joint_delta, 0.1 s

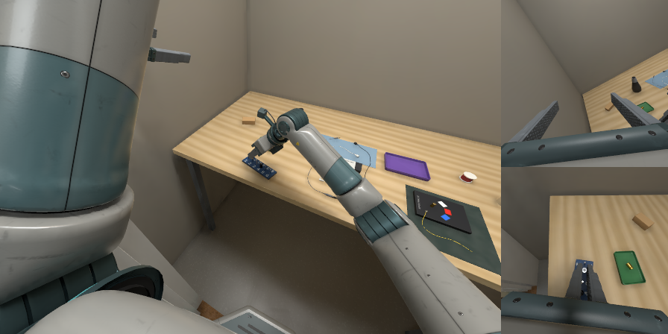R joints 61 -7 -57 78 -128 78 -3, 648 269 851, 20 56 -80, 94 -34 0, 11. L joints 141 -5 109 122 -62 -89 36, 596 517 1216, 95 -7 -29, -17 -93 -34, 128. Torso joints 611. Camera 130 37 1340, 64 30 -70, 42 -91 0

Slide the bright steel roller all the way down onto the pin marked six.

R512501506509509514508489
